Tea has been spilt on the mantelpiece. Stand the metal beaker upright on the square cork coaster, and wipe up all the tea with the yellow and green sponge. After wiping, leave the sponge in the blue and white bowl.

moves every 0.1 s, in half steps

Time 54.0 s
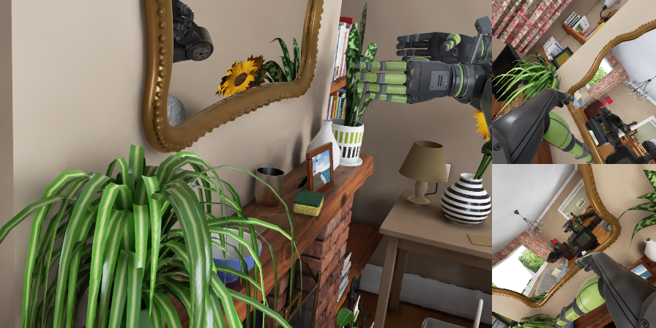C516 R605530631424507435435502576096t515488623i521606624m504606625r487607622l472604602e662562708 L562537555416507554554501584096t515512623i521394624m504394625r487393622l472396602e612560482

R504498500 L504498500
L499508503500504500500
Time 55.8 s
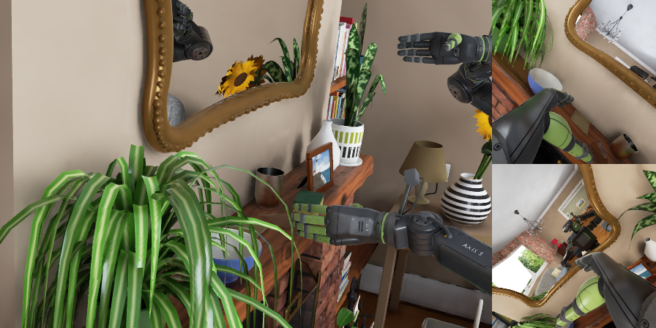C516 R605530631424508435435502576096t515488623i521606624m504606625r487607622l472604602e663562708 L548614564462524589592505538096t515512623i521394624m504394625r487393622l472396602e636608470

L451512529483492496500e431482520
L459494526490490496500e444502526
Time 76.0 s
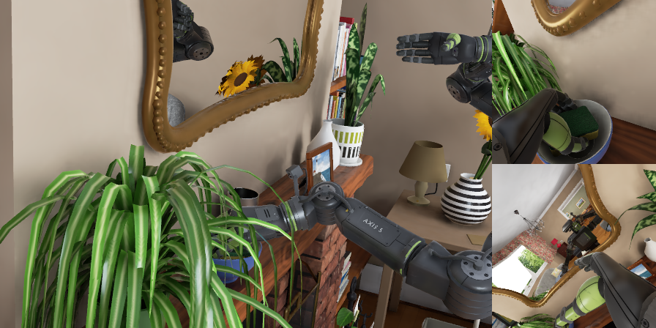C516 R605530631424508435435502576096t515488623i521606624m504606625r487607622l472604602e663562708 L499627540445581522578540547061t516493624i521417626m504418626r487420623l471416611e604612493

Lt499502500i500491499m501489499r501486498l502491498
Lt499501500i500497500m500495500r500492499l502497499
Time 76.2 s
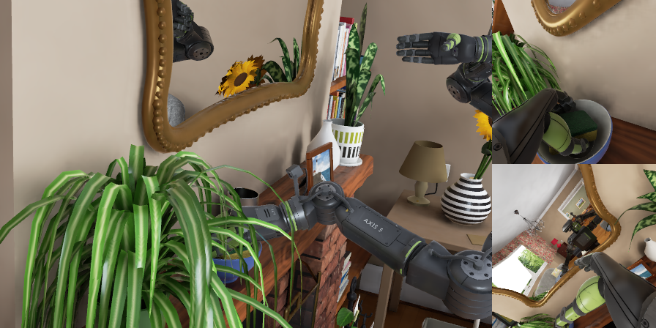C516 R605530631424508435435502576096t515488623i521606624m504606625r487607622l472604602e663562708 L499627541445581522578540547069t515495624i521412625m504411625r488413622l472413610e604612493

Lr500496500l501496499
Li500501500m500501500l500497499
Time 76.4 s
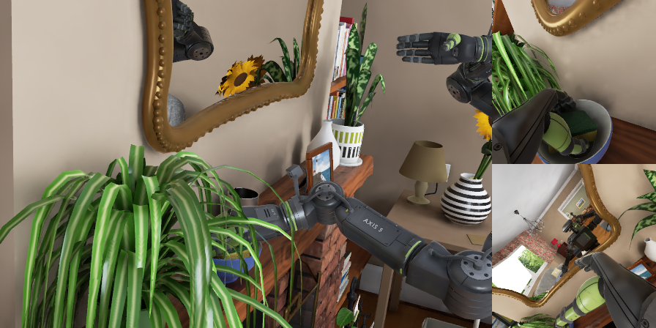C516 R605530631424508435435502576096t515488623i521606624m504606625r487607622l472604602e663562708 L499627541445581522578540547069t515495624i521412625m504411625r488411622l473411609e604612493

L503496503t500499500m500501500r500501500
hold
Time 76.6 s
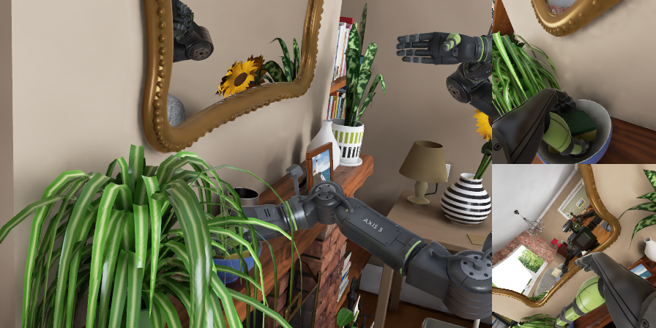C516 R605530631424508435435502576096t515488623i521606624m504606625r487607622l472604602e663562708 L499627541445581522578540547068t515495624i521412625m504412625r488411622l473411609e604612493

L503496503
hold
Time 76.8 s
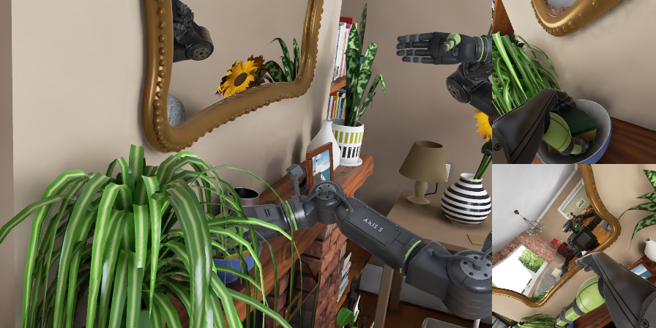C516 R605530631424508435435502576096t515488623i521606624m504606625r487607622l472604602e663562708 L499627541445581522578540547067t515494624i521412625m504412625r488412622l473411609e604612493

hold
hold
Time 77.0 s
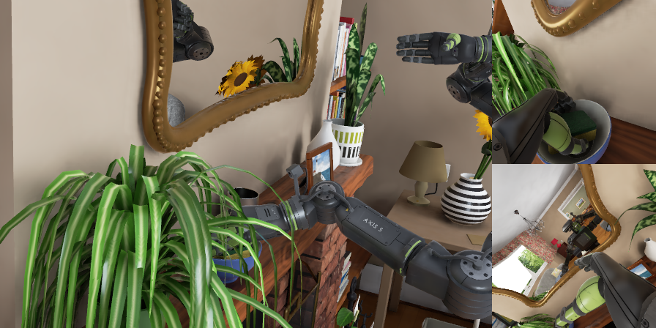C516 R605530631424508435435502576096t515488623i521606624m504606625r487607622l472604602e663562708 L499627541445581522578540547067t515494624i521412625m504412625r488412622l473411609e603612493

L504480498
L506462498
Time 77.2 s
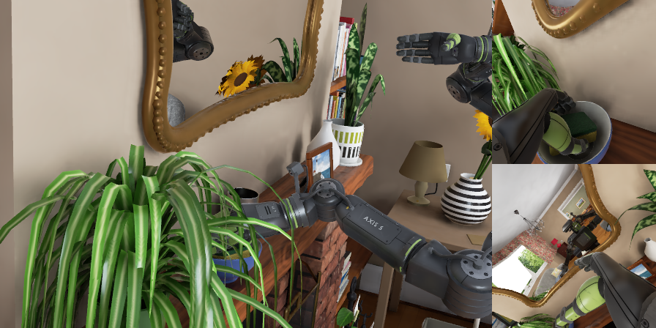C516 R605530631424508435435502576096t515488623i521606624m504606625r487607622l472604602e663562708 L499624541445581522578540547067t515494624i521412625m504412625r488412622l473411609e603612493

L508444494
L514434492t500502500i500497500m500498500r500497500l499497499
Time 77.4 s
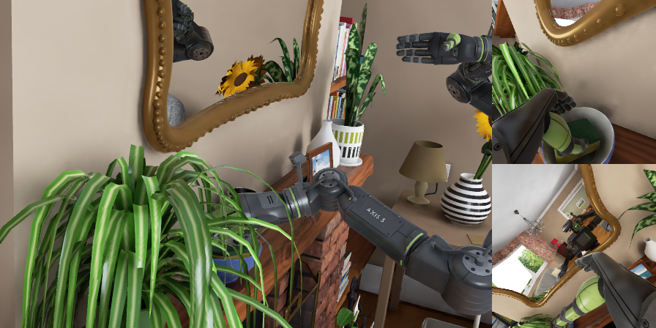C516 R605530631424508435435502576096t515488623i521606624m504606625r487607622l472604602e663562708 L500618540445581522578541547067t515494624i521412625m504412625r488412622l473411609e603610493

L533436486
L552444478t500505500i500495500m500495500r500495500l499495498
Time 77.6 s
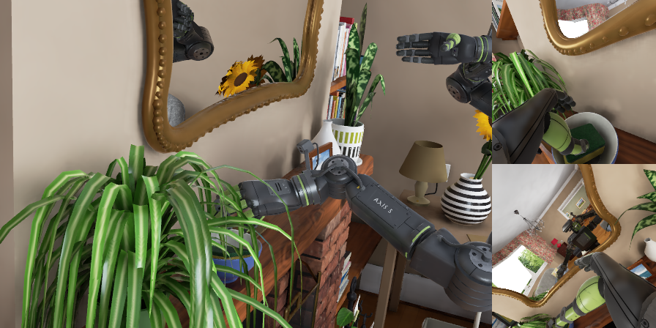C516 R605530631424508435435502576096t515488623i521606624m504606625r487607622l472604602e663562708 L504612538445581522578541547071t515496624i521410625m504410625r488409622l472409609e604607490

L571456472t500505500i500496500m500495500r500496500l500495498
L581468470t500505500i500496500m500495500r500496500l500495498e553444434
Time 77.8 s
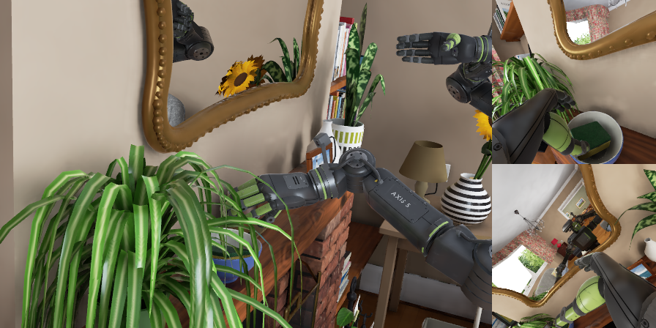C516 R605530631424508435435502576096t515488623i521606624m504606625r487607622l472604602e663562708 L512608535445580522578541547078t515499624i521407625m504407625r488406622l472407608e608603484

L581478470t500505500i500495500m500495500r500495500l500494498
L573482473t500505500i500495500m500495500r500495500l500495498
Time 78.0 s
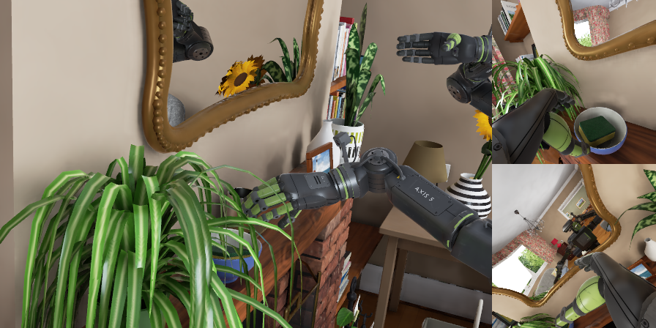C516 R605530631424508435435502576096t515488623i521606624m504606625r487607622l472604602e663562708 L520606531445580522578541548084t515502624i521404625m504404626r488403622l472404607e615596477

L554484484500502500500m500497500
L536490492
